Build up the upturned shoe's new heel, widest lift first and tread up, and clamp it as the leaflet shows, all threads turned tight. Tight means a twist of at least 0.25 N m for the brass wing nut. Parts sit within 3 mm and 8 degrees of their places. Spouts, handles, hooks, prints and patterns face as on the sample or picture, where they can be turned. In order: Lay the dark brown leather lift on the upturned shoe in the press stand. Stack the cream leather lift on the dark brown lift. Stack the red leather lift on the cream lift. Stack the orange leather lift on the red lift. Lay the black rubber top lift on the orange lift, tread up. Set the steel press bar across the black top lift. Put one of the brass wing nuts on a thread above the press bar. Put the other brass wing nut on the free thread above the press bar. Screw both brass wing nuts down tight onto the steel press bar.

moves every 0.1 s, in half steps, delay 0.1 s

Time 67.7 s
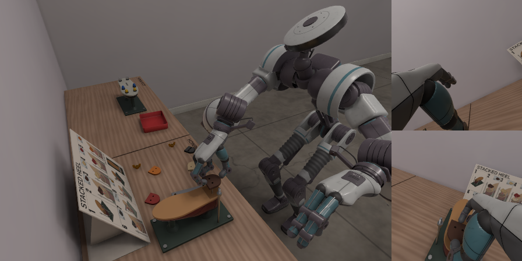C534 R512649395513596474411500455029t524524635i524592636m509556578e522667513 L559621327450579464564562547119t521514652i530370654m506370654e689668375

R500512500e492498510
R500512500e492498510
R500512500e493498510
R500510500e493496510
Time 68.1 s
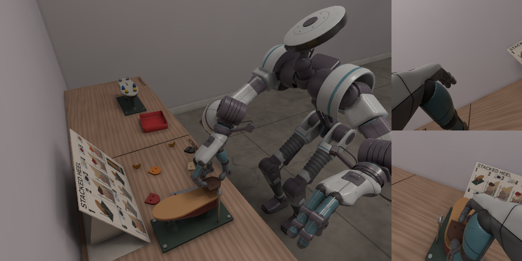C534 R512652395513596474410500455029t524524635i524592636m509556578e520667515 L559621327450579464564562547119t521514652i530370654m506370654e689668375

R501512502e492496510
R500512500e492496510
R500512500e492496510
R500510500e493496508
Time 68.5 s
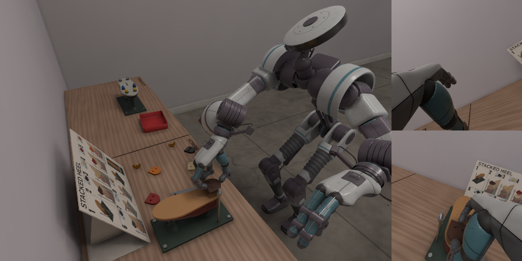C534 R512654395513596474411500455029t524524635i524592636m509556578e519667517 L559621327450579464564562547119t521514652i530370654m506370654e689668375

R500512500e493498510
R500512500e493496510
R500512500e492496510
R500512500e492496510
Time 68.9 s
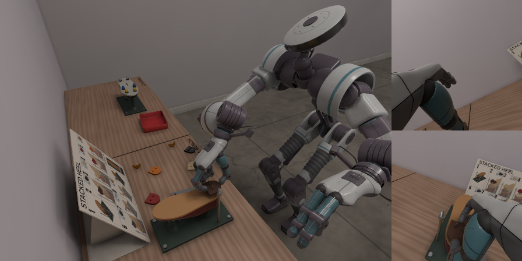C534 R512657395513596474411500455029t524524635i524592636m509556578e517666519 L559621327450579464564562547119t521514652i530370654m506370654e689668375

R500514500e492496510
R500512500e493496508
R500512500e493496508
R500510500e494496507
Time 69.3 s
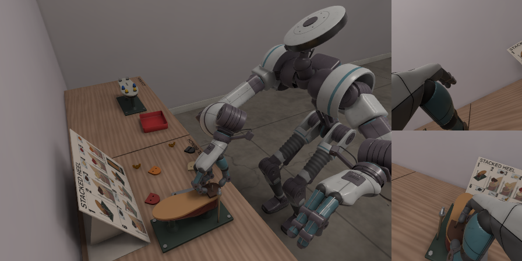C534 R512659395513596474411500455029t524524635i524592636m509556578e516665521 L559621327450579464564562547119t521514652i530370654m506370654e689668375

hold
hold
R500500500
hold
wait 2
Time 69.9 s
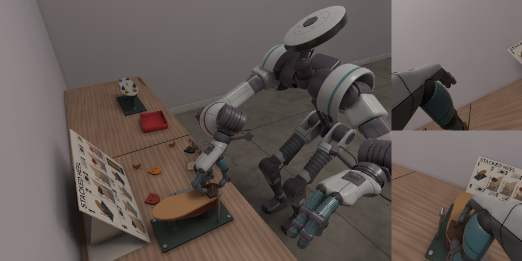C534 R512660395513596474411500455029t524524635i524592636m509556578e515664522 L559621327450579464564562547119t521514652i530370654m506370654e689668375

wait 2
Rt500505498i501495499e495492502
R500498500t500501500i500499500e489482505
Rt500499501i500501501e486478508
R500496500t499499502i499501502
R498496501t499498503i499502503e491486504 L500500500
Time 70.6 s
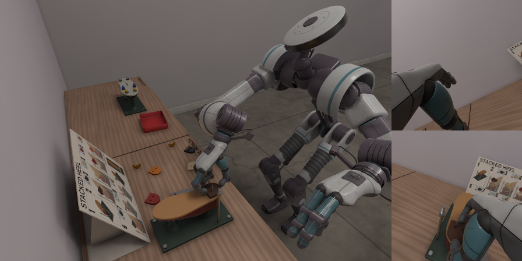C534 R512659395513596474411500455029t524524635i524592636m509556578e513661523 L559621327450579464564562547119t521514652i530370654m506370654e689668375

R498494501t498495508i498504508m500499506
R500490500t497496507i499504507m500499507
R500484500t499497504i499503504m500500507
R500466500m500500508e488464497
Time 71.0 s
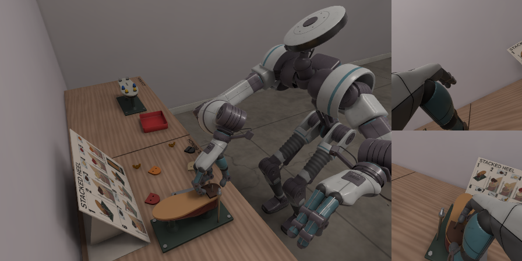C534 R512659395513596474411500455035t522520641i523596643m509555582e512659523 L559621327450579464564562547119t521514652i530370654m506370654e689668375

R498450505t501499500m500500507e476440504
R490436531e459424532
R482440563500496500500m500500502e453434561
R471464596500480500500m500500501e452472598
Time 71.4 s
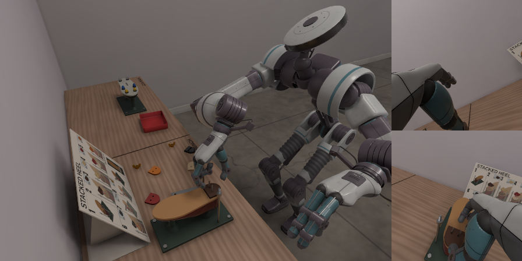C534 R511649397512596474411500455038t522518643i522598645m509555592e507649525 L559621327450579464563562547119t521514652i530370654m506370654e689668375

R466496614502460499500e461512627
R461520618502444499500e477548633
R463524613502436499500e488552628
R467532612501432497500
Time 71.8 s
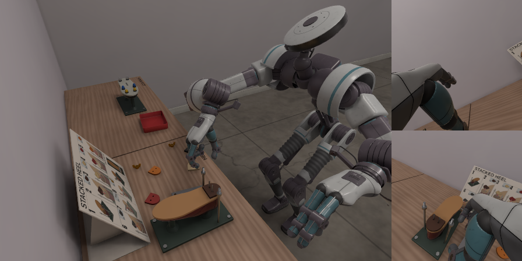C534 R505646418517596478424499436038t522518643i522598645m509555592e499649548 L559621328450579464563562546119t521514652i530370654m506370654e689668375

R466532610501432497500
R467542607501430497500
R467552603502430499500
R471568590502432499500
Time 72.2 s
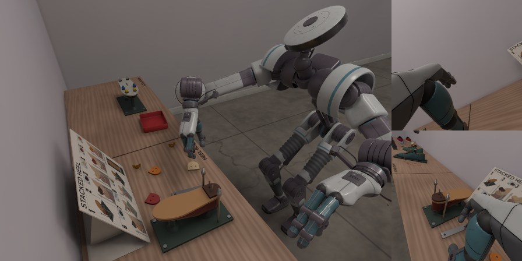C534 R499651438524596488456499410038t522518643i522598645m509555592e499656571 L559621327450579464563562547119t521514652i530370654m506370654e689668375

R477582574501436497500
R486596546501450497500
R493598523502468499500
R498582505
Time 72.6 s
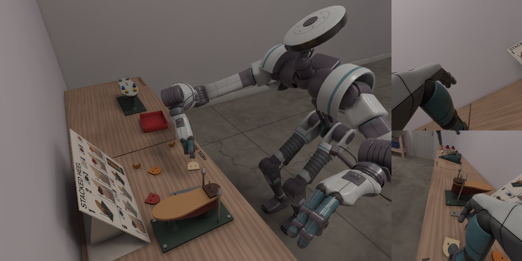C534 R494668457527596501504500400038t522518643i522598645m509555592e502664581 L559621328450579464563562547119t521514652i530370654m506370654e689668375

R500558500500496500500
R500530500
hold
hold
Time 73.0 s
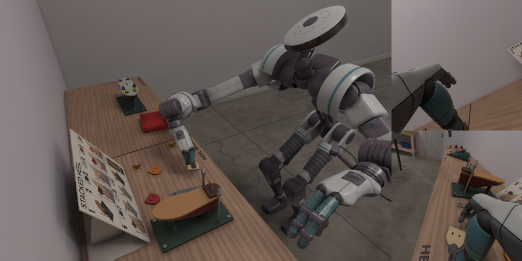C534 R494681458527596503511500401038t522518643i522598645m509555592e504669582 L559621327450579464564562547119t521514652i530370654m506370654e689668375

hold
R500510500502500499500t501502497i501499497
R500520500502498499500t500502500i500498500
R500528500t501506499i501495499m500500498
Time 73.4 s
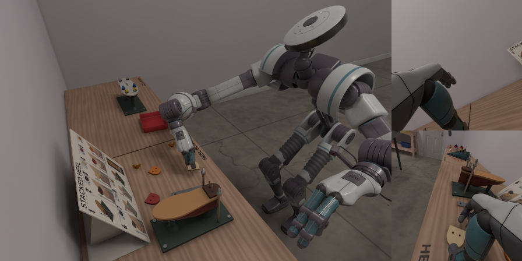C534 R494682458527596503510500401036t522519642i523597643m509555592e505669582 L559621327450579464564562547119t521514652i530370654m506370654e689668375

R500526500t500501500i500499500m500500501
R500522500t500503499i500497499m500500499
R500516500t501506498i501495498m500500496e501502506
R499512498t501507498i501493498
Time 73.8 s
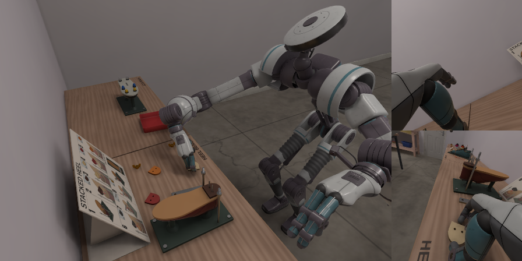C534 R494687458527596504511501401031t523522641i523594643m509555592e506672583 L559621327450579464564562547119t521514652i530370654m506370654e689668375

R500508500t501504499i501496499m500500496
R500506500t500499500i500501500m500500496
Rm500500496
Rt500500499i500500499m500500496
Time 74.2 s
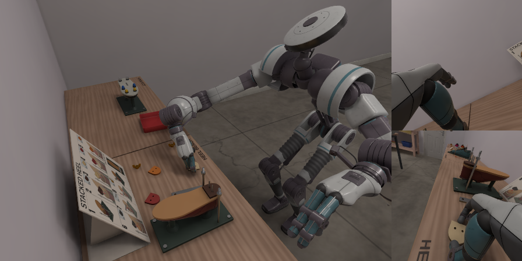C534 R494688458527596503511500401029t524524640i524592642m509555586e506672583 L559621327450579464563562547119t521514652i530370654m506370654e689668375

Ri500500499m500500497
Rm500500499
Ri500499499m500500501
Rt499501499m500500502
Rm500500502
R500504500i500499499m500500502
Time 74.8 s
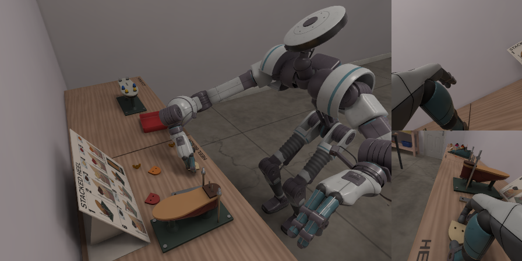C534 R494688458527596504511501401030t524523639i524592640m509555584e506672583 L559621327450579464564562547119t521514652i530370654m506370654e689668375

Rt500502499
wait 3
Ri500498499
hold
hold
Rt500502499
Rm500500501
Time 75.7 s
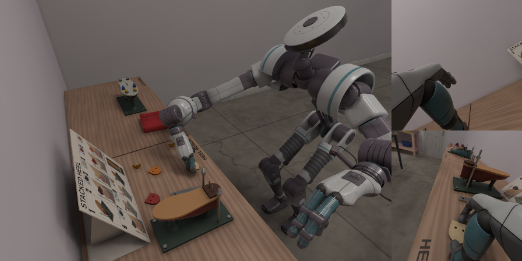C534 R494689458527596504511501401029t523524637i524592639m509555586e506672583 L559621327450579464564562547119t521514652i530370654m506370654e689668375

hold
hold
Rt500502499
hold
hold
Ri500498499
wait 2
R500492500
R500488500
hold
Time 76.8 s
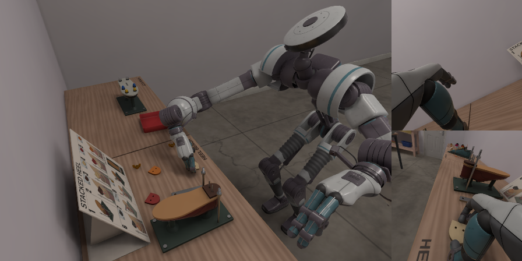C534 R494689458527596504511501401029t523524637i524592638m509555586e506672583 L559621327450579464564562547119t521514652i530370654m506370654e689668375

R500502500
R500506500
R500508500
hold
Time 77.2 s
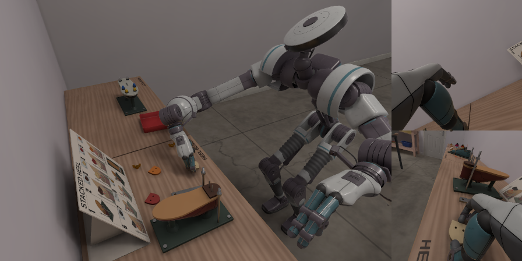C534 R494688458527596504511501401029t523524637i524592638m509555586e506672583 L559621327450579464564562547119t521514652i530370654m506370654e689668375

R500504500
hold
hold
hold
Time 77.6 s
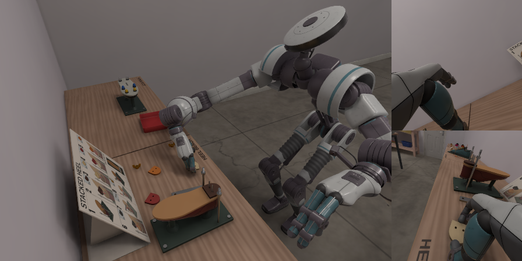C534 R494689458527596504511501401029t523524637i524592638m509555586e506672583 L559621327450579464564562547119t521514652i530370654m506370654e689668375

R500476500
R500450500
R500416500500504500500
R501396497500510500500
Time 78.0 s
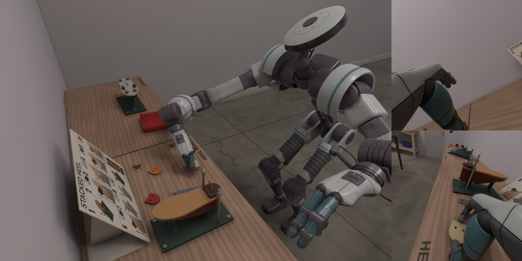C534 R493684458527596504511500401029t523524637i524592638m509555586e505670582 L559621327450579464564562547119t521514652i530370654m506370654e689668375

R503380492500524500500e476446495
R507380481500540500500
R511388462500550500500
R517400442500554500500
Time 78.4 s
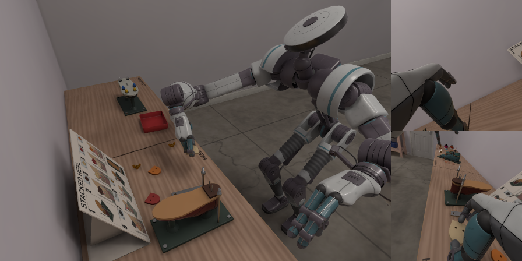C534 R494661456527596499495501400029t523524637i524592638m509555586e500660581 L559621327450579464564562547119t521514652i530370654m506370654e689668375

R525418419500554500500
R529434404498554501500
R533454393498556501500
R534466390498556501500
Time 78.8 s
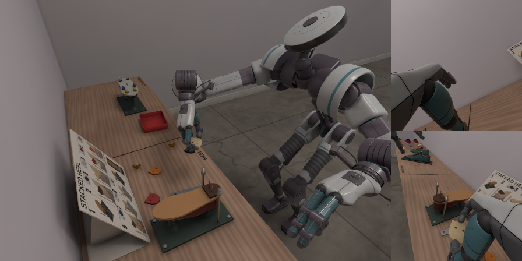C534 R498643440526596489458501409029t523524637i524592638m509555586e497650568 L559621327451579463564562547119t521514652i530370654m506370654e689668375

R536476385499556503500e507460385
R537480382501556502500e515456377
R537488382501554502500e527460369
R536498385499550503500t501502499e531450379
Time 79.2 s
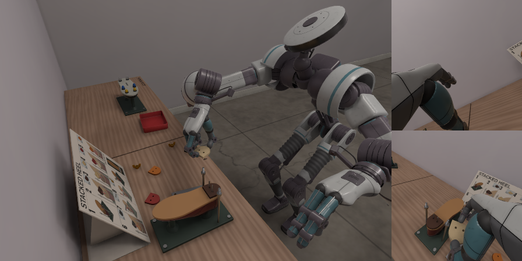C534 R505637417520596480426501433029t523524637i524592638m509555586e498642545 L559621328451579463564561547119t521514652i530370654m506370654e689668375

R531522403499538503500e524452412
R522542427499522503500e519476441
R509554461501510502500
R502550486
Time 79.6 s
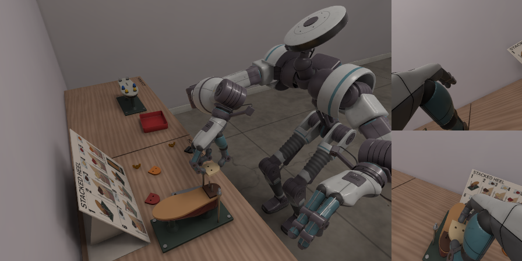C534 R511640396513596476410501456029t524524636i524592638m509555586e503634526 L559621327450579464564561547119t521514652i530370654m506370654e689668375

R500530500
R501512502498500501500
hold
hold
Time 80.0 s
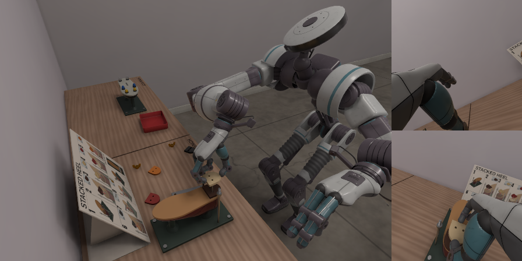C534 R511646395512596475410500457029t524524636i524592638m509555586e504637525 L559621328450579464564562547119t521514652i530370654m506370654e689668375

hold
R499506498501500502500
R501510497502502505500
R501512497504502505500
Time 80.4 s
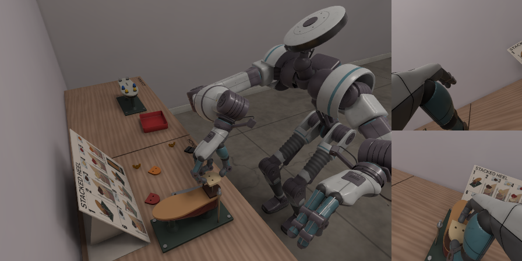C534 R512647395512596475410500457029t524524636i524592638m509555586e504638525 L559621327450579464564562547119t521514652i530370654m506370654e689668375

R502510499t499502500
R500512500
R500512500
R500512500
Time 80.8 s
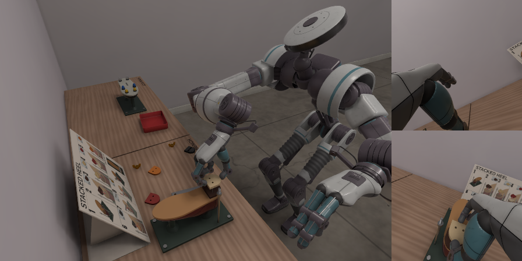C534 R512649394509597477409499458029t523524636i524592638m509555586e505638524 L559621327450579464564562547119t521514652i530370654m506370654e689668375

R500512500
R500514500
R500512500t501502499
R501512502
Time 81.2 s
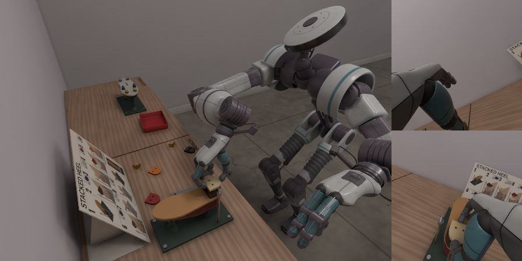C534 R512652394509597477409499458029t523524636i524592638m509555586e505640524 L559621327450579464564562547119t521514652i530370654m506370654e689668375

R500512500
R500512500
R500512500t500502500
R500512500e498500505
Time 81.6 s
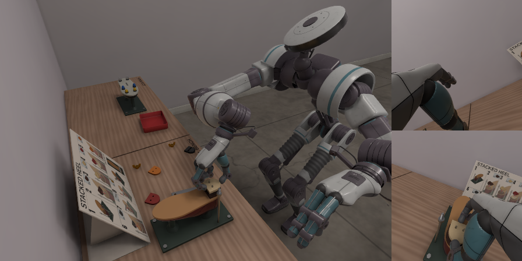C534 R512654394509597477409499458029t524524636i524592638m509555586e505641525 L559621327450579464564562547119t521514652i530370654m506370654e689668375

R500512500
R500510500i500498499
R500512500
R500510500
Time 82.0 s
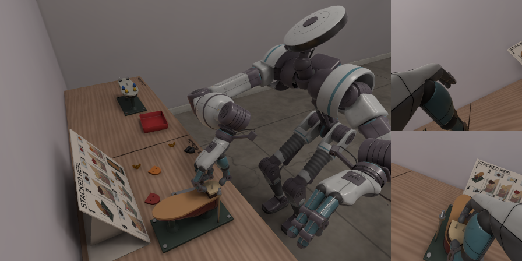C534 R512657394509597477409499458029t523524636i524592638m509555586e505642526 L559621327450579464564562547119t521514652i530370654m506370654e689668375

R500508500
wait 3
R502502499t500501500i500499500
R502500499t500500501i500500501
R502498499t500499502i500501502
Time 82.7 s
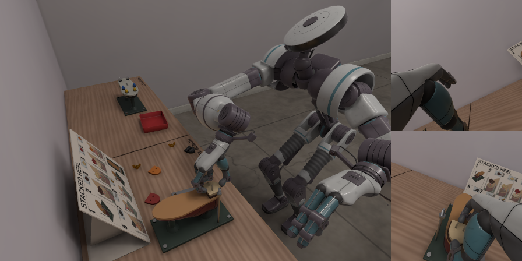C534 R512658395509597477409499458029t524524636i524592638m509555586e505643526 L559621328450579464564562547119t521514652i530370654m506370654e689668375

R500496500t498499503i500501503
R500496500t499498503i499501503
R499492498t499498504i499502504
R499484498
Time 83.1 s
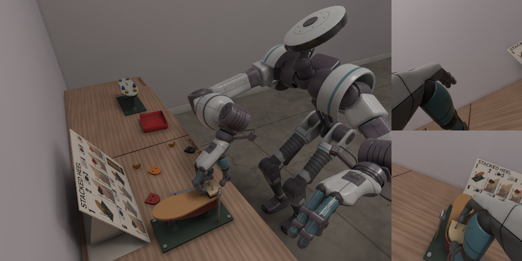C534 R512657394509597477409499458032t522522639i524594641m509555586e505642526 L559621327450579464563562547119t521514652i530370654m506370654e689668375

R500466500t500499502i500501501m500500502
R495450502t500499501i500501500m500500504
R469440510t500499500m500500505e490462507
R437440520501502502500i500501500e484458518
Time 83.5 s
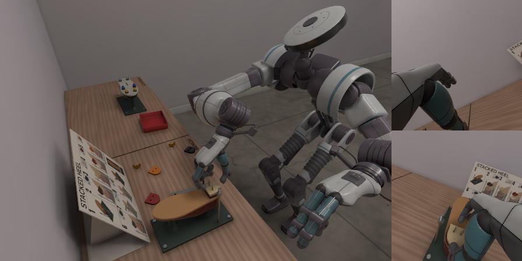C534 R511651394509597477409499458035t522520642i523596644m509555588e505639525 L559621327450579464564562547119t521514652i530370654m506370654e689668375

R403456528503514503500m500500502e484462523
R388478533507528501500t500499500i500501500m500500501e489468514
R381498534512538501500m500500501e495468502
R382506531512542503500
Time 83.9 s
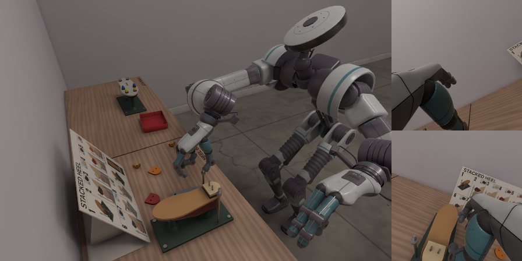C534 R494642400506598479406499467036t522519642i523597644m509555592e502631528 L559621328450579464563562547119t521514652i530370654m506370654e689668375

R384516530515544504500
R387530531515544504500
R395552530514544502500
R408576524513546501500e517502464
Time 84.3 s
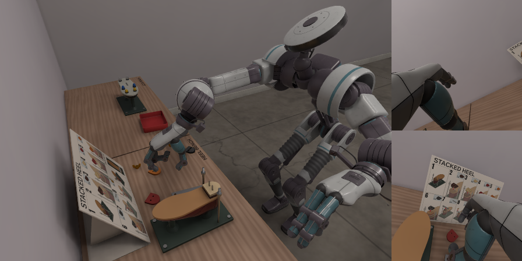C534 R470645407500599488400500496037t522519642i523597643m509555593e503627525 L559621327450579463563562547119t521514652i530370654m506370654e689668375

R435598516515544500500e525514454
R460612509515542500500e533530446
R483614501511530500500e529540458
R496604500505518502500
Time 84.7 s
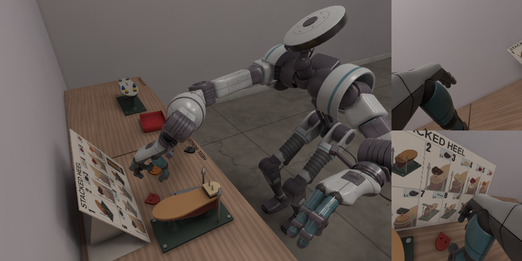C534 R456660411500600496403501523037t522519642i523597643m509555593e507629516 L559621328450579463564562547119t521514652i530370654m506370654e689668375

R500578500
R503556501501502502500
R502528499
hold
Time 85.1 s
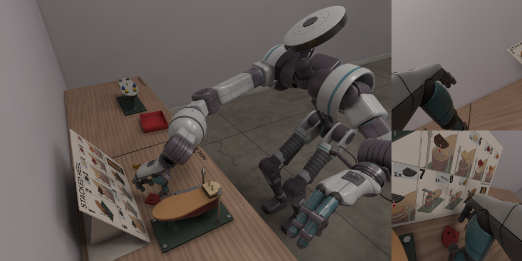C534 R454680411500600500406499535037t522519642i523597643m509555593e510637513 L559621328450579464564562547119t521514652i530370654m506370654e689668375

hold
hold
R501510502t501502497i501499497
R501522502t500502500i500498500
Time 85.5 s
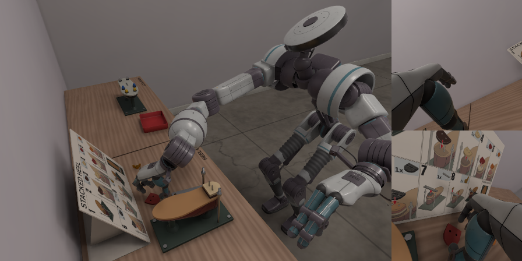C534 R455682411499600500406499534037t522519642i523597643m509555593e511638513 L559621327450579464564562547119t521514652i530370654m506370654e689668375

R501528502t500505499i500495499m500500498
R500526500t500501500i500499500m500500501
R500522500t500503498i500497498m500500499
R500518500t501506498i501494498m500500496
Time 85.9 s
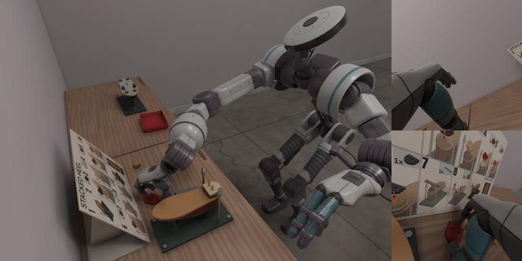C534 R455686412499600500406499534031t523523641i523594642m509555592e511641514 L559621327450579464564562547119t521514652i530370654m506370654e689668375

R500512500t501508498i501492498
R500508500t501504499i501497499m500500496
Rt500499500i500501500m500500496
Rm500500496
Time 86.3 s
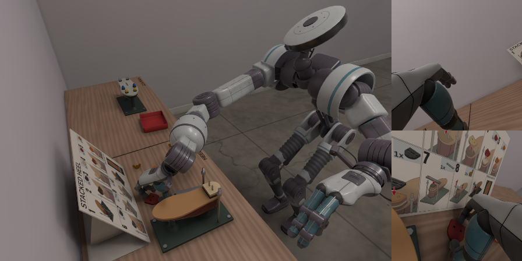C534 R455688412499600500406499534027t523525639i524591641m509555588e511642514 L559621328450579464563562547119t521514652i530370654m506370654e689668375

Rt500500499i500500499m500500496
Rm500500497
R500506500i500499499
R500506500t500502499i500498499
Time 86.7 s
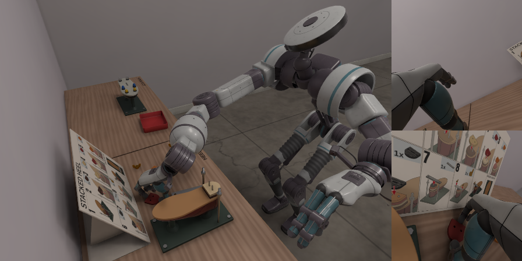C534 R455689412499600500406499534029t523524638i524592639m509555583e511642514 L559621327450579464564562547119t521514652i530370654m506370654e689668375

R500508500
R500510500
R500512500t501502499i500498499
R500514500
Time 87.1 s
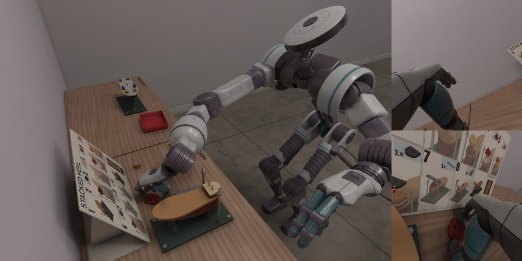C534 R455689411499600500406499534029t523524637i524592639m509555582e511643514 L559621328450579464563562547119t521514652i530370654m506370654e689668375

R498514501
R498514501i500498499
Rt501503499i500497499
hold
Rt501505499i501496499m500501498
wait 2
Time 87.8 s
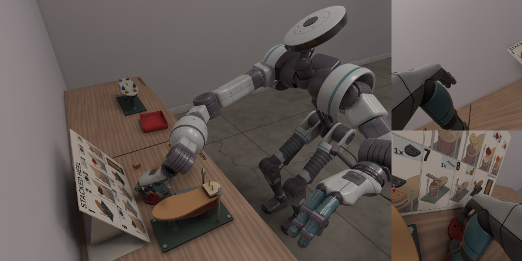C534 R455690412499600500406499534029t523524635i524591636m509555581e511643514 L559621328450579464563562547119t521514652i530370654m506370654e689668375

R499504498m500500498e499492498
R499498498
R500500500
R500504500
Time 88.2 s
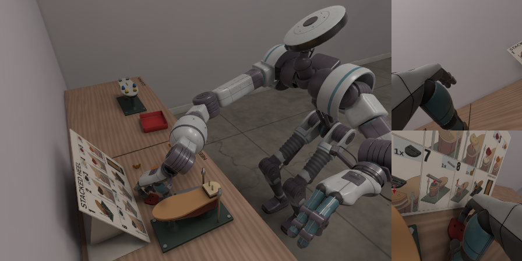C534 R455690411499600500406499535029t524524635i525591637m509556579e511642514 L559621327450579464564562547119t521514652i530370654m506370654e689668375

R500506500
R500510500
hold
R500510500
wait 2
R500486500
